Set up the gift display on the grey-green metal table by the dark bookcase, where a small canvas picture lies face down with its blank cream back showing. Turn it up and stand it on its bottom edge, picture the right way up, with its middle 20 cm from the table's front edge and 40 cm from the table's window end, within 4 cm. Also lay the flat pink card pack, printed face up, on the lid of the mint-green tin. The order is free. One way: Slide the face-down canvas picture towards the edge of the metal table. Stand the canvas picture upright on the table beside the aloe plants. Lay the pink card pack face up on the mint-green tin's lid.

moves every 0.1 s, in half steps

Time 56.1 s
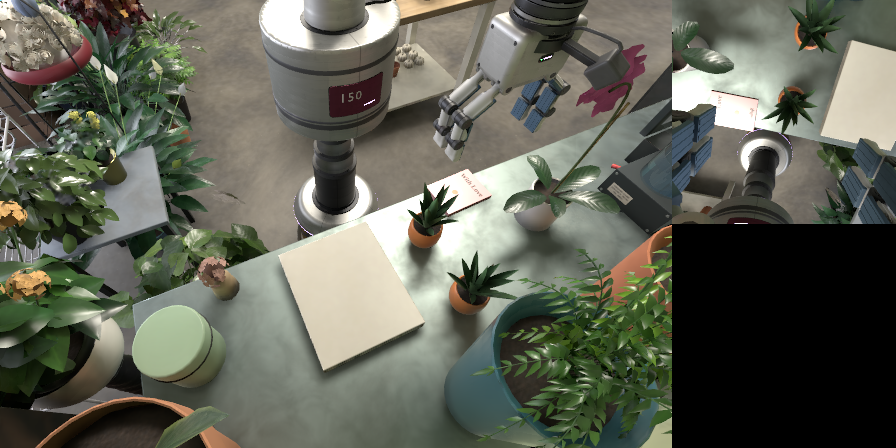C556 R546582343500600500409500458120e514490413

hold
R493510489498500499500
R484526471496500499488
R473546449495500497500
R464560433493500496477
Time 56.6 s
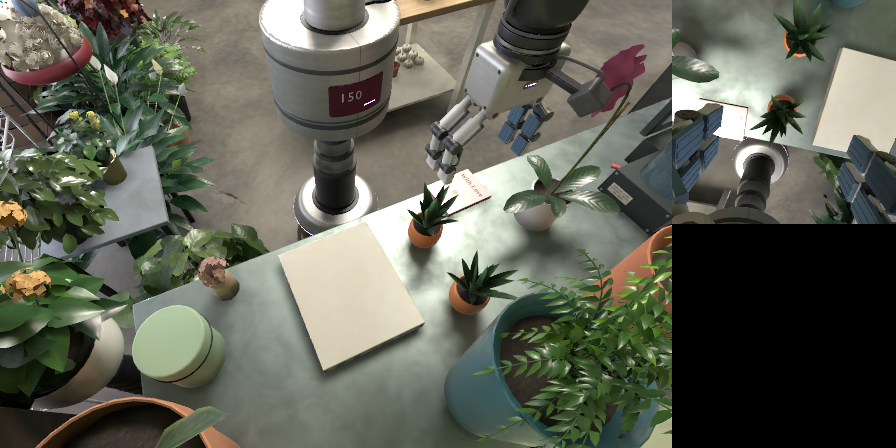C556 R543589336501600497409500458108e513492409

R458566426490500494500
R456566426488500495477
R456566423486500495500
R456566423486500495477
R453566421488500495500
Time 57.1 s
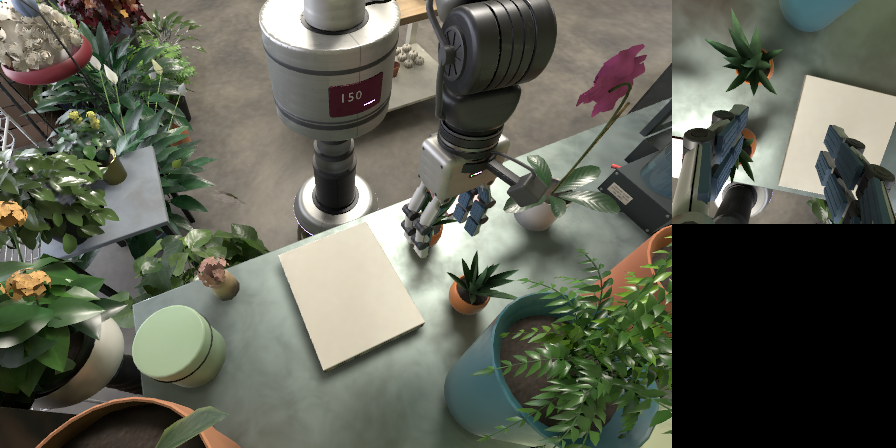C556 R531606317506599488409500458071e509504396

R452562424488500495485
R452562424486500495500
R452562424486500495500
R454564423486500495500
R455566421486502495500
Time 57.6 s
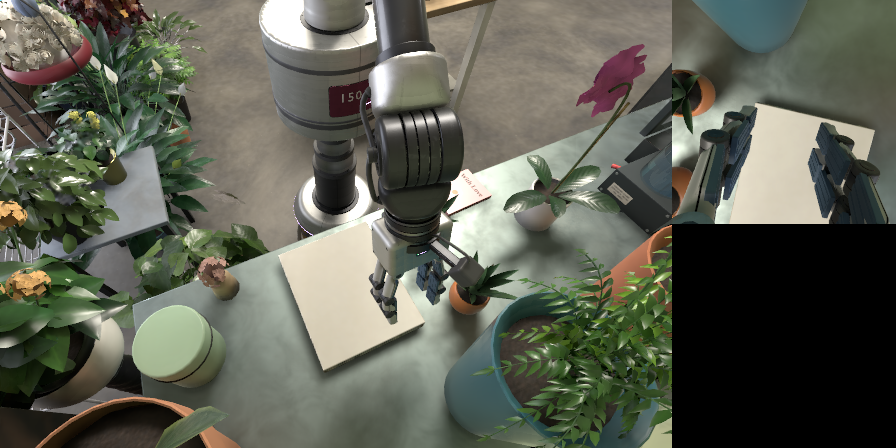C556 R519622297510597478409500458060e503520384

R462568423486502495500
R471570425486500495500
R484564436488500495500
R494556452491500496500
R501536471493500498500
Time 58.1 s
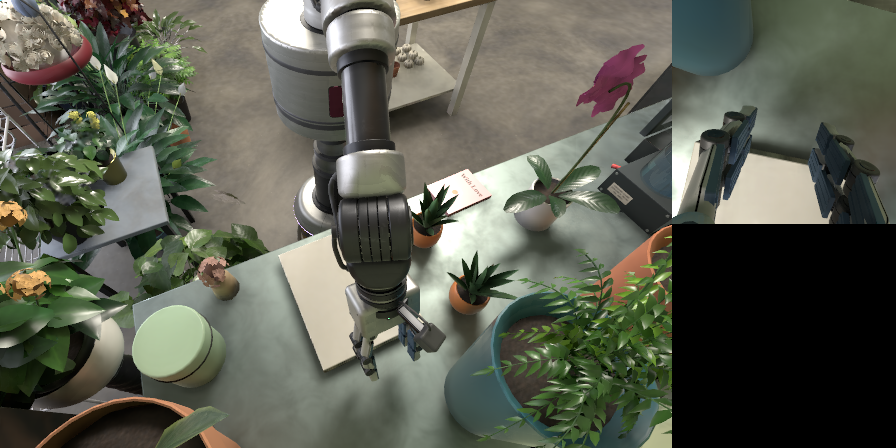C556 R514638282514594470409500458060e498543376

R503516487
hold
hold
hold
R502504500
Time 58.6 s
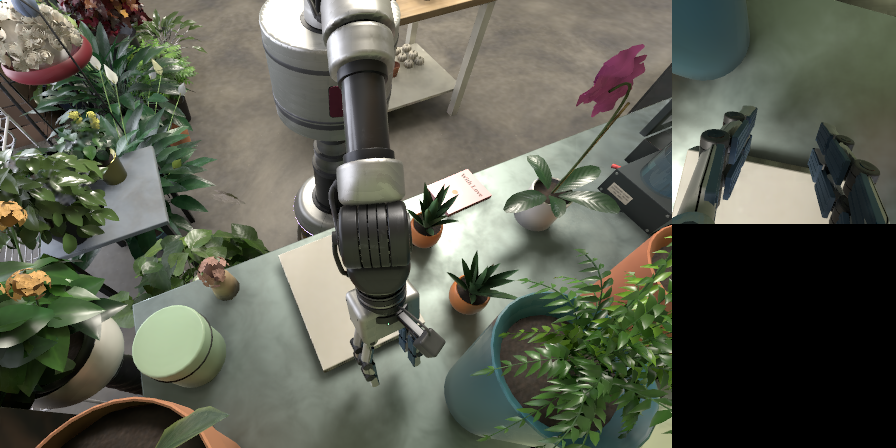C556 R515639281514594469409500458060e498546375

R501520498
R501540498
R500548500
R496544507
R487526524
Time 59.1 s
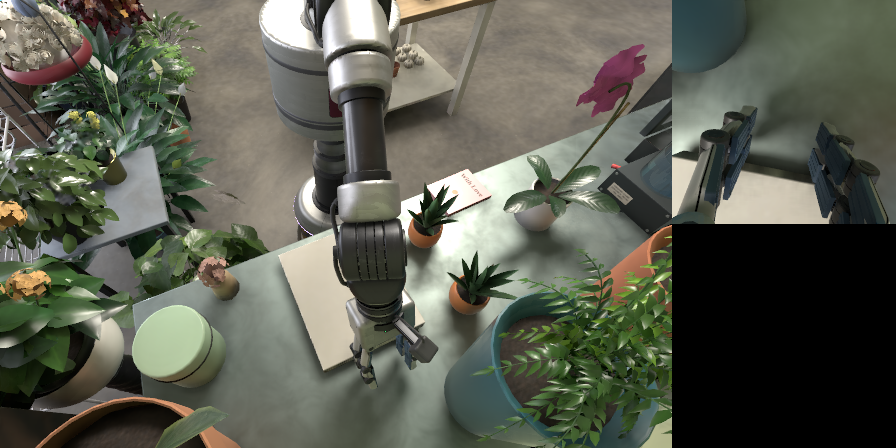C556 R514649281514594469409500458060e499552375

R479512540
R475500554
R473504563
R473502563
R472500559
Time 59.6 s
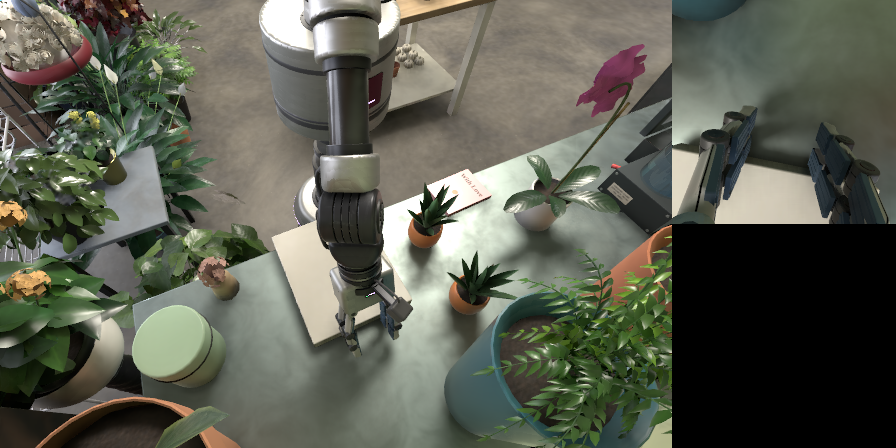C556 R508649295515594469409500458060e496537377

R476500553
R481496540
R492476518
R500454500501502498500
R500448500499506488500
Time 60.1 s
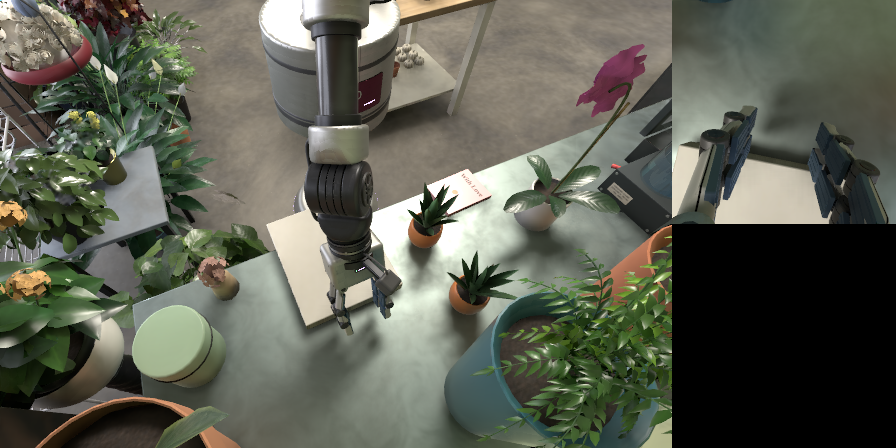C556 R505643301516594468409501459060e493527380

R494458516500512477500
R484470533500516469500
R480474544497516466500
R478480551497516466500
R475482554497518466500
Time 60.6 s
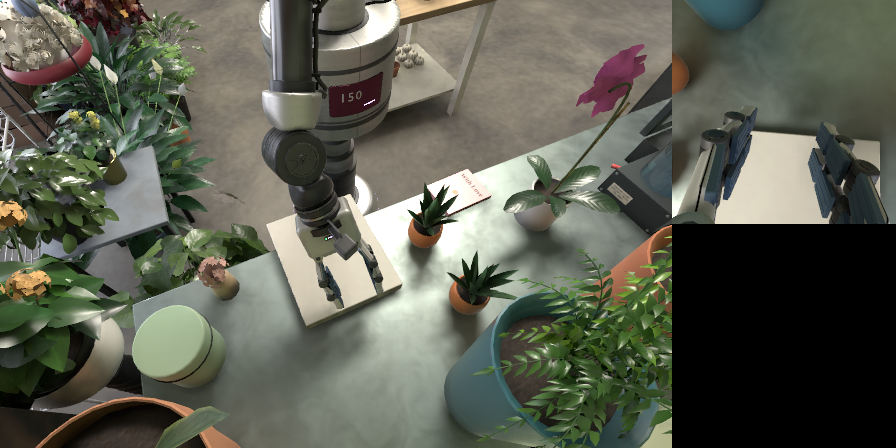C556 R501636311536586464408526471060e484517385

R471484557497518466500
R470486559497518466500
R470488561497518466500
R469490564499518465500
R467490566497516466500
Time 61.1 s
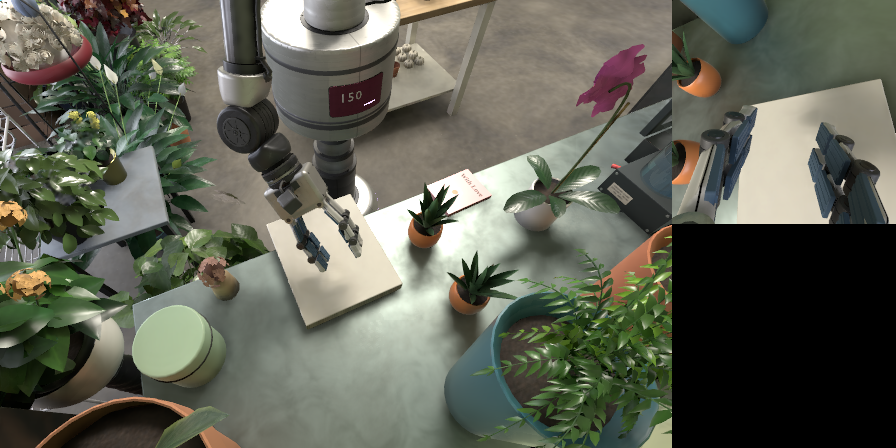C556 R493633327553572455416553485060e470513390

R466492569497516466500
R465494573497518466500
R463496573497518466500
R463498575497518466500
R462502576497516466500
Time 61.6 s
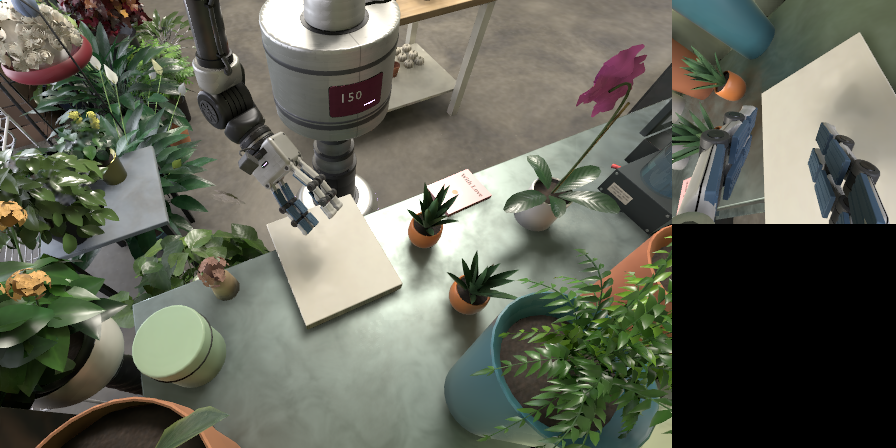C556 R483631345564552443434575495060e453516395

R463506573497516466500
R462510571497518466500
R464516571495518466500
R463520567495516466500
R468532562495516466500
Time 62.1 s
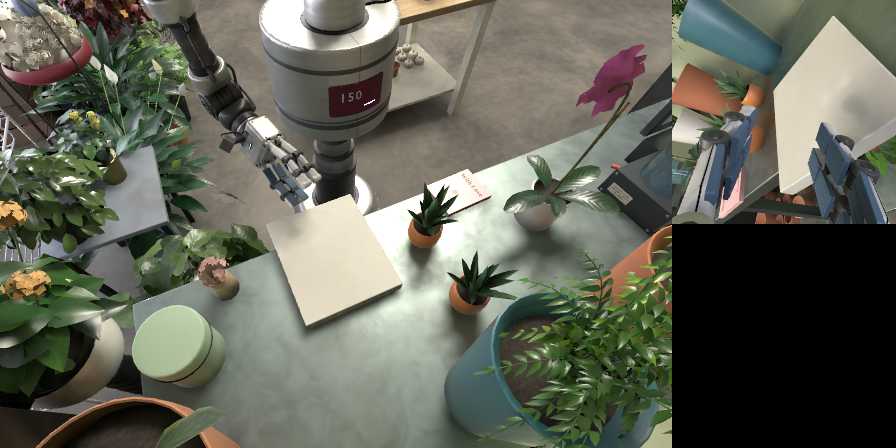C556 R474635363567530432460592501060e430531404

R472542553495516466500
R481554538495518466500
R487560524497518466500
R498564507496516468500
R503560495496516470500
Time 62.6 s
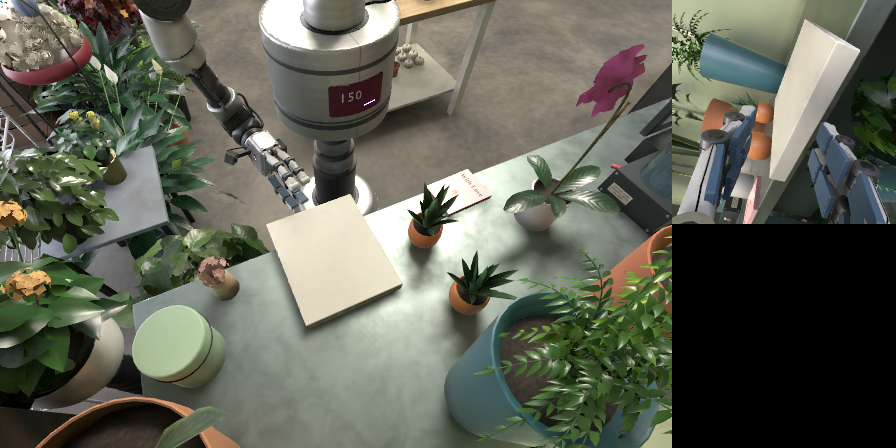C556 R470649370562507421489599501060e418560412

R504546491498514476500
R504532493497510482500
hold
R502506500
hold
R500500500502500500500
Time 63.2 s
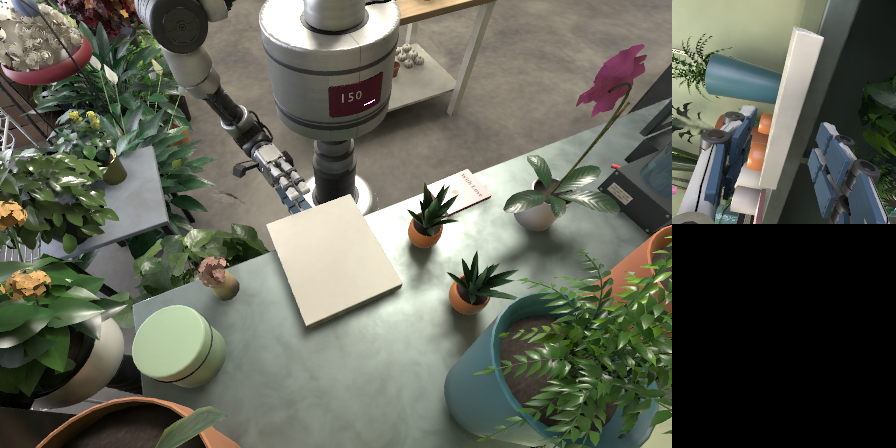C556 R471654369557500418500600500060e420574411

hold
hold
R512500482
R522500465500500500490
R533500452
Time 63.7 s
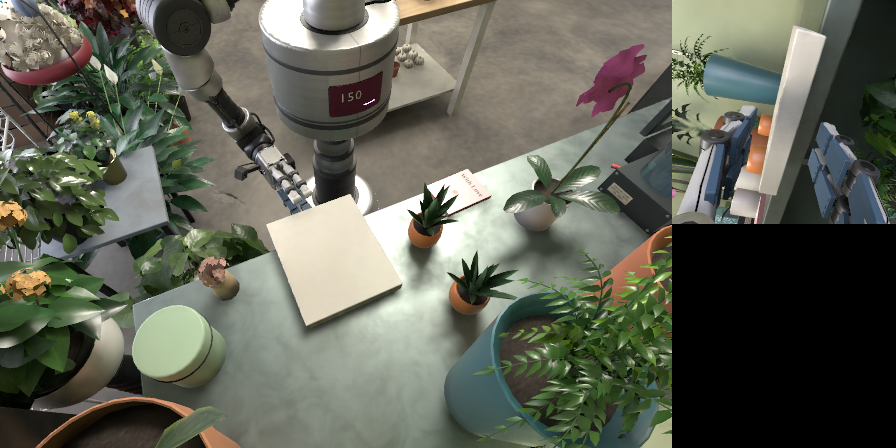C556 R473654366557500418500600500060e423574407

R535500450500500500484
R528500458
R523500467
R512500482
hold
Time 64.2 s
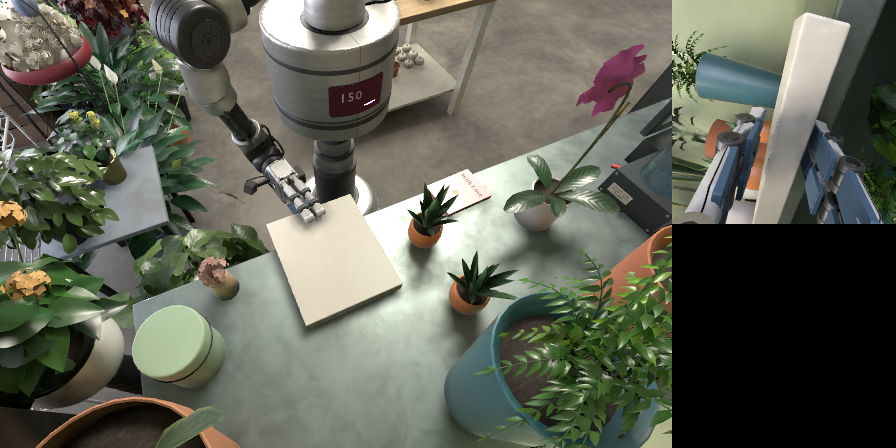C556 R480654356558500418500600500044e432574397

hold
R500500500500500500471
R500500500
hold
hold
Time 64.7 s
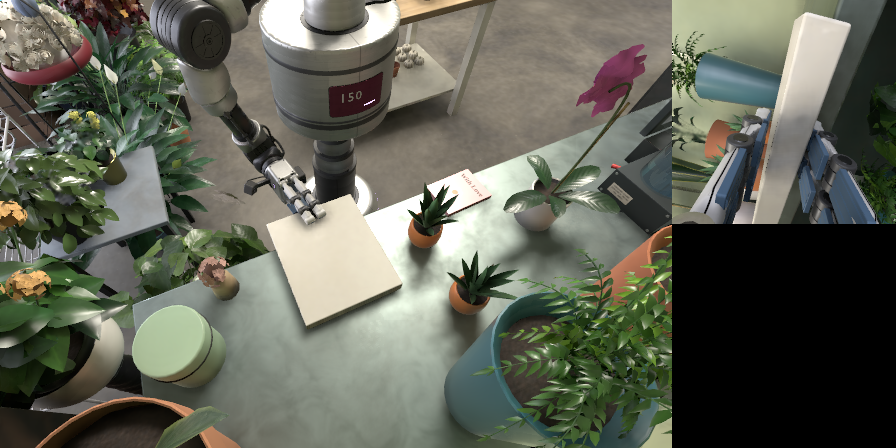C556 R479654356557500418500600500030e432574397

hold
hold
R500496500
R500480500507500502500
R501462498512500505500
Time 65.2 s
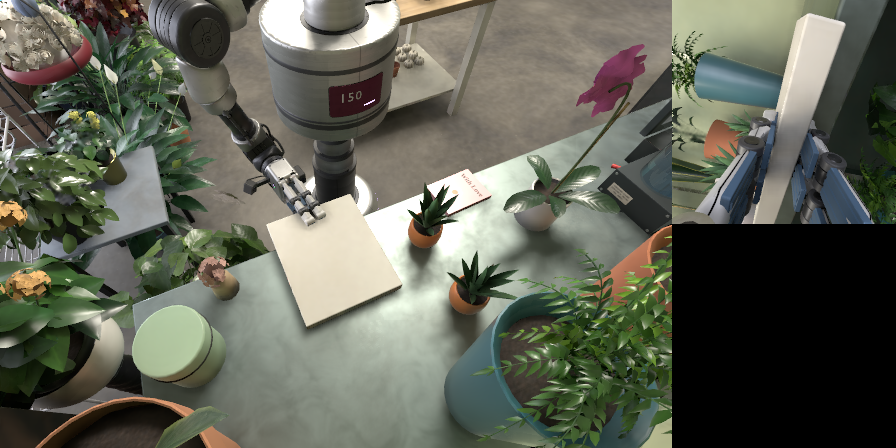C556 R479653356557502418499600502021e432571397

R503450495517500508500
R503452495516500506500
R501466496509500504500
hold
hold
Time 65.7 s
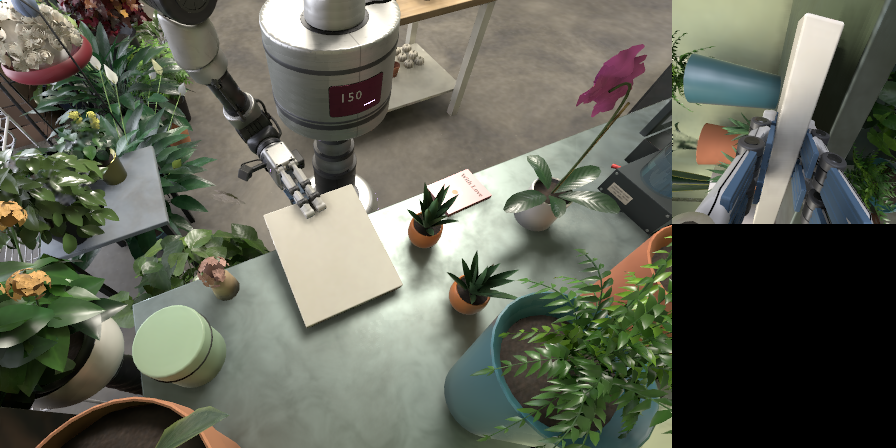C556 R480644355557515419494599514021e433554395

hold
R500498502
R500488500502500501500
R501472496507500504500
R505452488517498508500
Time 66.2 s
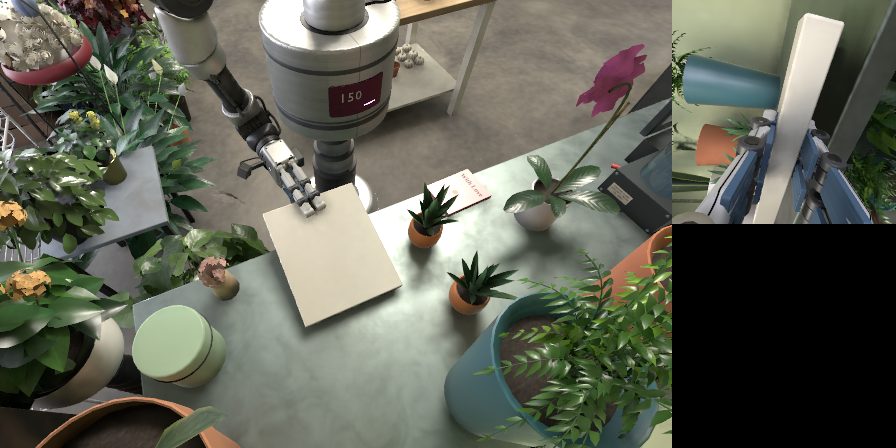C556 R480642355556518419492598517021e434550395

R508436483525498510500
R511428477530500513500
R514428474531500515500
R515432469531500515500
R516434465533500514500
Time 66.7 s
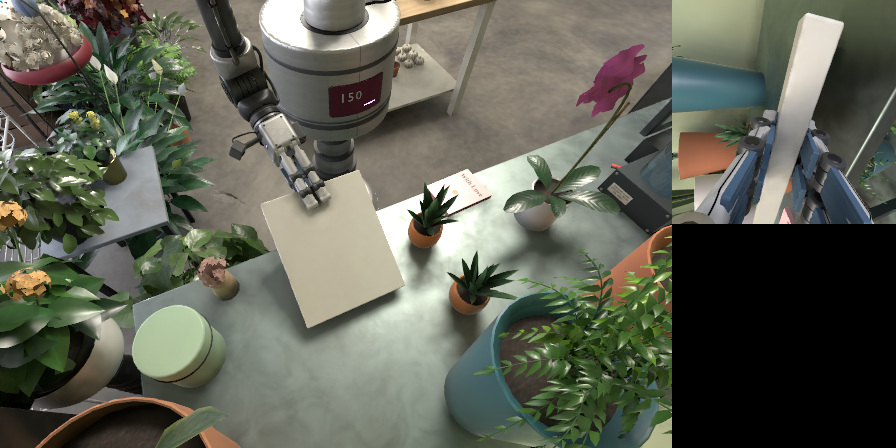C556 R483626349552547429480588543021e451513398

R519438460533500514500
R520440456533500514500
R519444454530500513500
R519450454528502512500
R518460458523502511500
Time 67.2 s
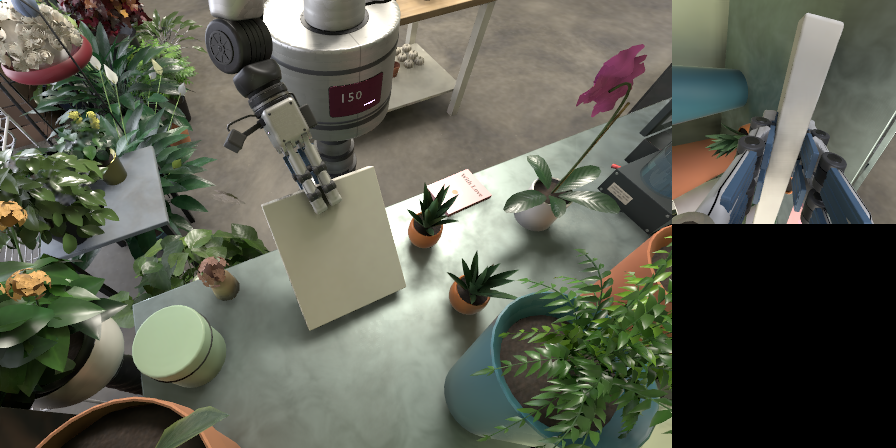C556 R488611339544573447469568567021e472492408

R517466461521502509500
R515470463518500508500
R515474463518500508500
R519476460521502509500
R520478458523502511500
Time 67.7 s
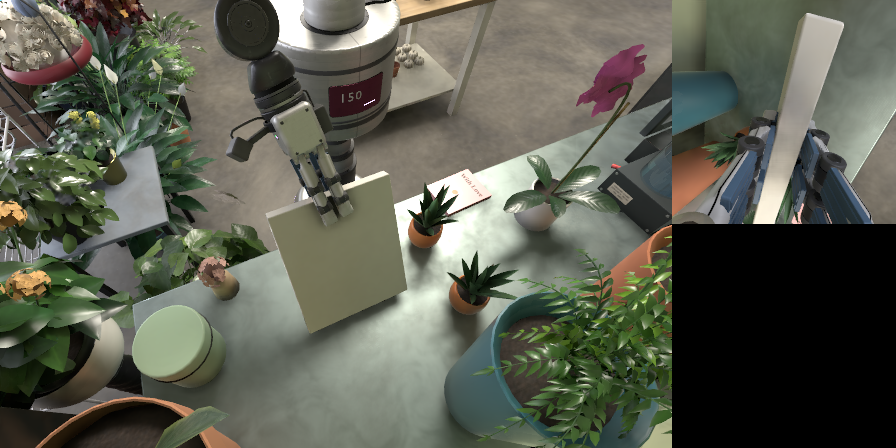C556 R492604329537585463463550579021e480490408

R523478451526500512500
R525482444528500512500
R527486435530502513500
R530490432531502515500
R529494435529500515500
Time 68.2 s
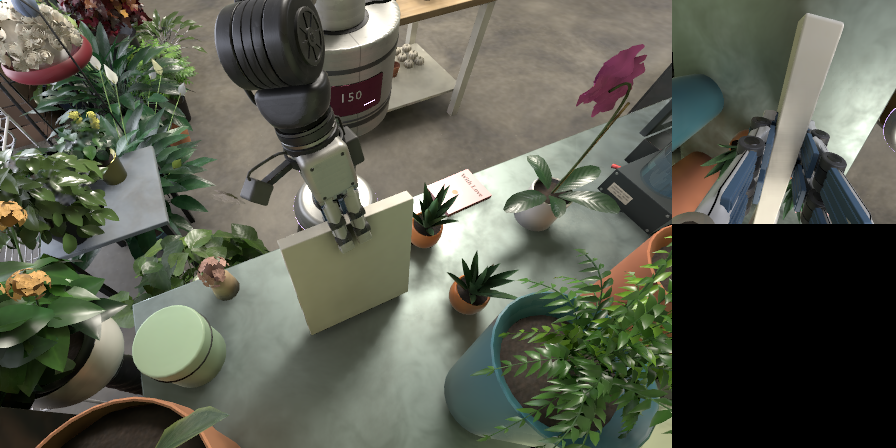C556 R499600314525596489459521589021e487502395

R524498442526500512500
R517500454519502510500
R512502468512502505500
R508502483505500503500
R502508493
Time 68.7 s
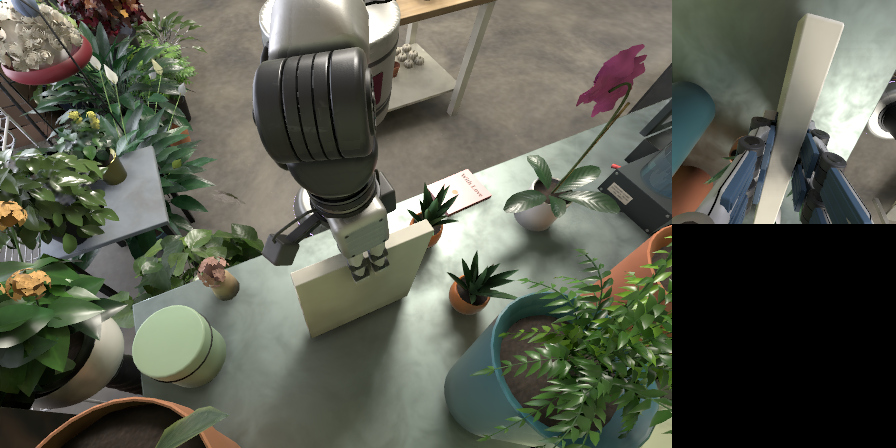C556 R503601304517598505458503591021e492522382

R500510498
R500506500500500500500
hold
hold
R500500500502500500500
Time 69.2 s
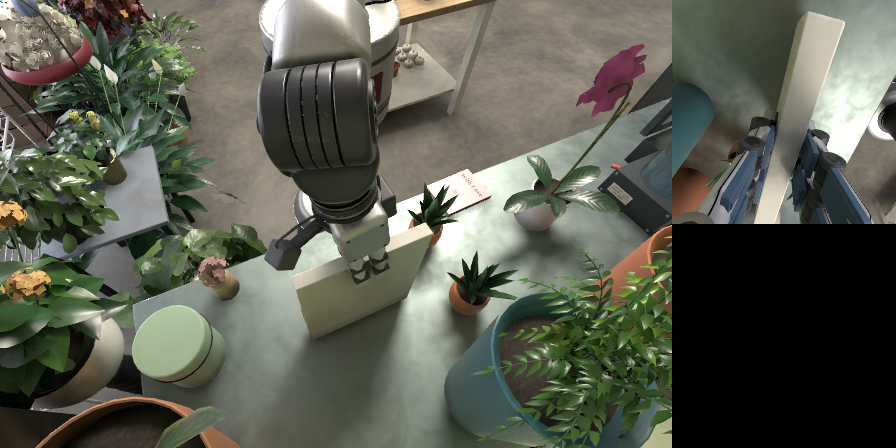C556 R503603304517598505458502591021e492523382

hold
hold
R500504500502500501539
hold
R500502500
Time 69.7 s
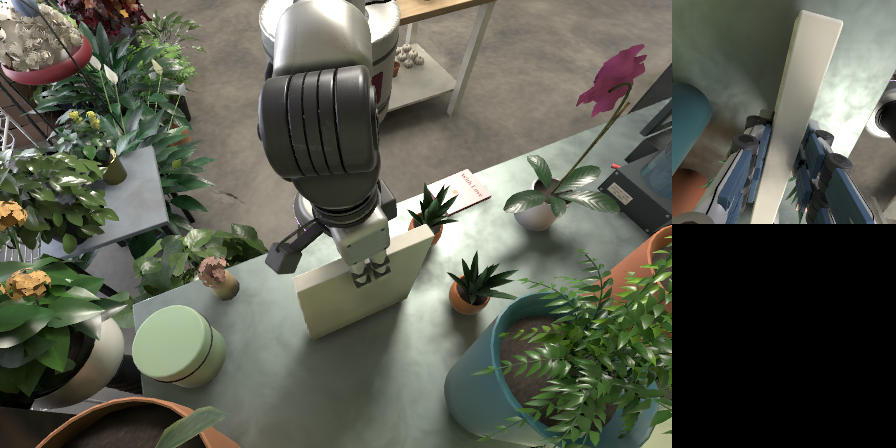C556 R503603304516598507458501591032e492525381

hold
hold
hold
hold
hold
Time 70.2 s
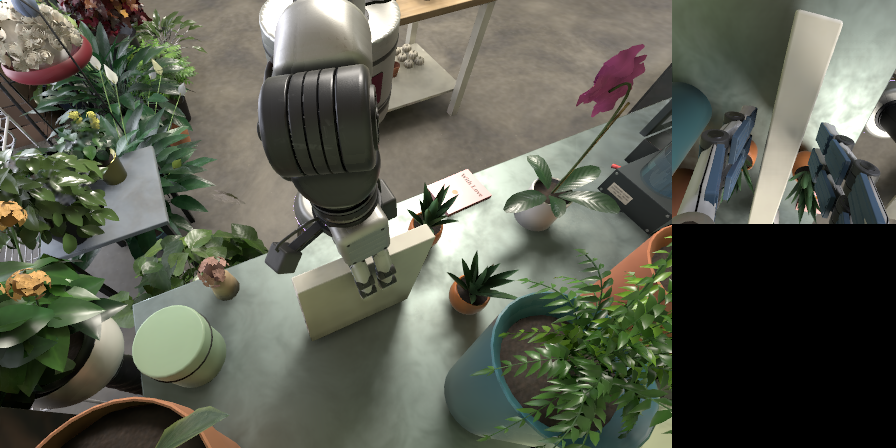C556 R503603304516598507458501591060e492525381

R500496500
R498472499
R498446499
R498430499498500500500
R501436506
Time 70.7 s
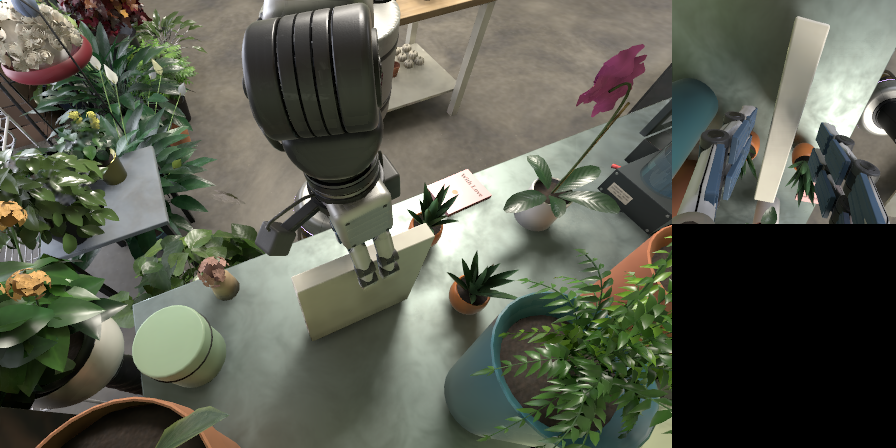C556 R503592304516599506458501591060e492523382

R516450523495500503500
R533466547494500508516
R552482573490500511500
R562496588491500513530
R567510592491498513500
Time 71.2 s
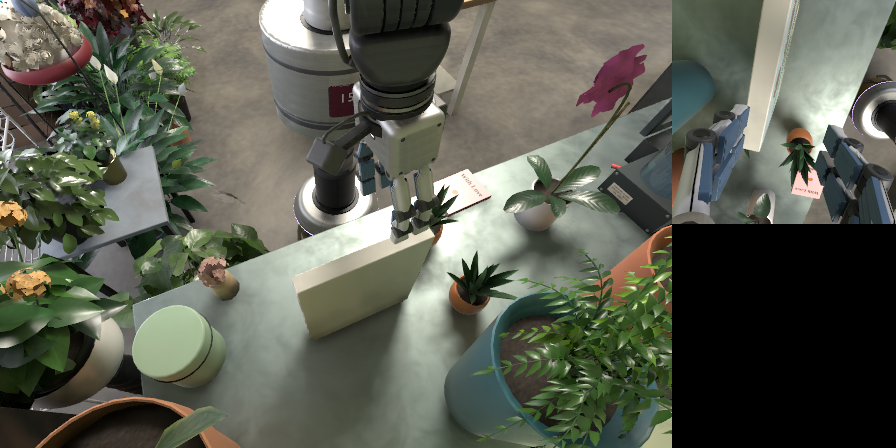C556 R514586319508600499458505591078e498501396

R567520592491498513532
R569528592491500515500
R568532590491500515500
R570540587493500514500
R567546586493500514500
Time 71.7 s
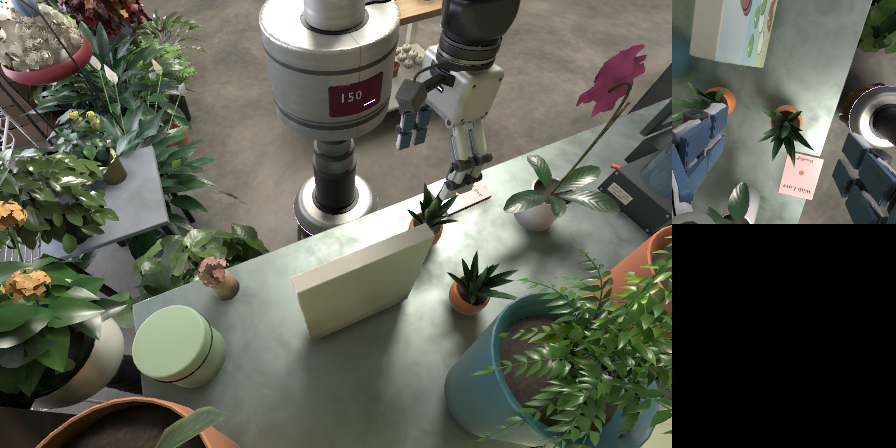C556 R531595342496599490457507590105e508488413

R566552582494500516500
R565556576494500516500
R564564572496500516500
R561570571496500516500
R558574566496500516500
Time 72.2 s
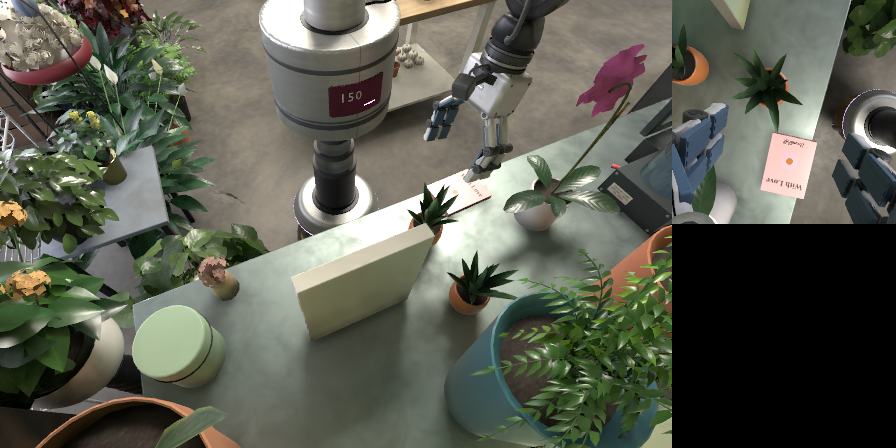C556 R547610361482597484456506589105e522490418

R557580562496500516500
R551590555498500515500
R547596546498500517500
R536602534498500517500
R527602526498500515500
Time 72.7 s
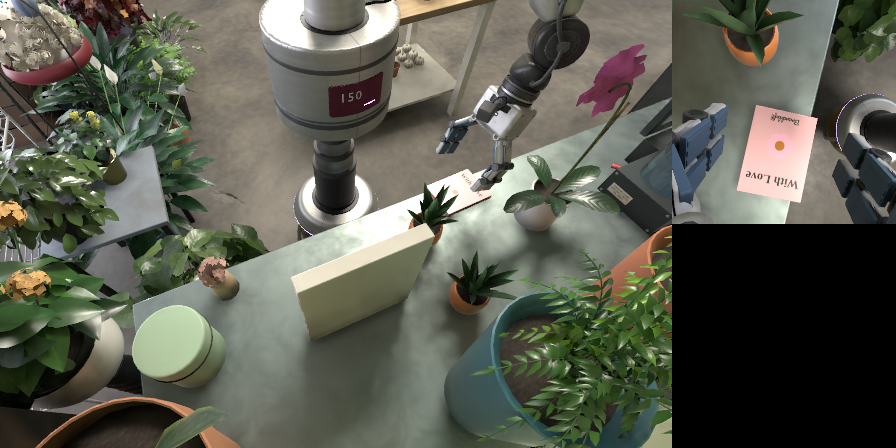C556 R559635373467593481455502589105e543505416

R514590515499500511500
R505566505500500508500
R500536500
hold
hold
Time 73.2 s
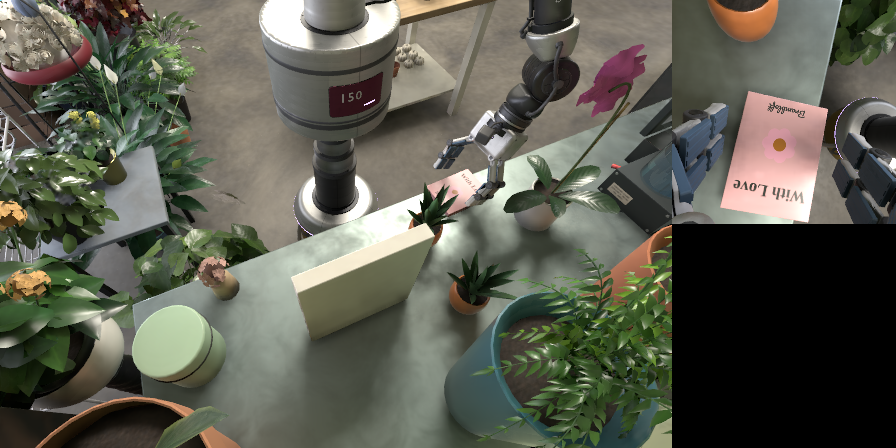C556 R560646375462591481455500589105e552518413

hold
R500500500
R500508498
R497520497
R495526495
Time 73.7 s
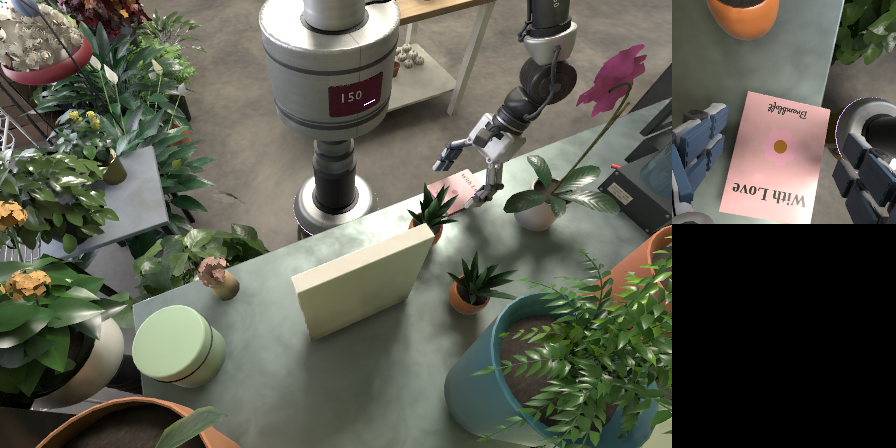C556 R560649374462591481455500589105e552519413

R497524497
R500516498
hold
hold
hold
R500500500500500500479
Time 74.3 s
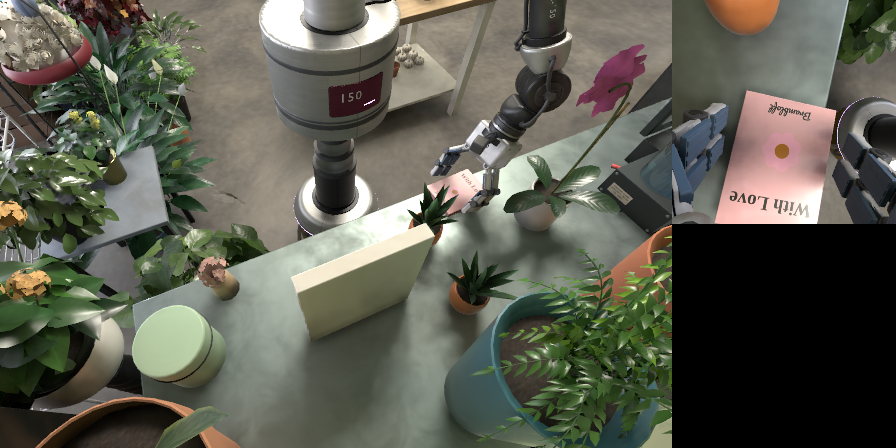C556 R560652374462591481455500589105e553522412

hold
hold
hold
hold
hold
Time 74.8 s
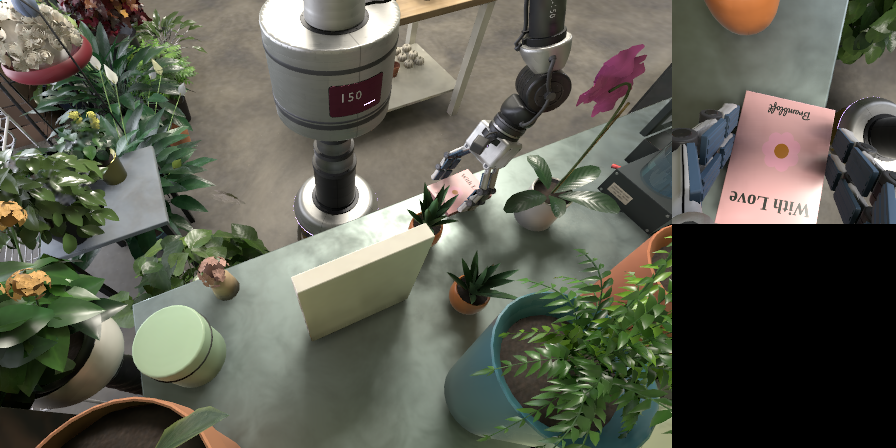C556 R560652374462591481455500589089e553522412

R497490505
R495474512
R492458518
R489446523
R490454519
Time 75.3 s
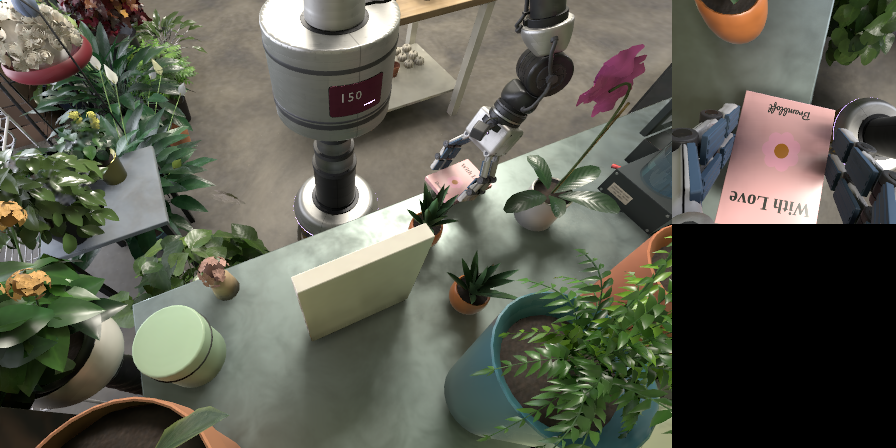C556 R558644377463591481455500589089e550514415

R494476510
hold
hold
hold
hold
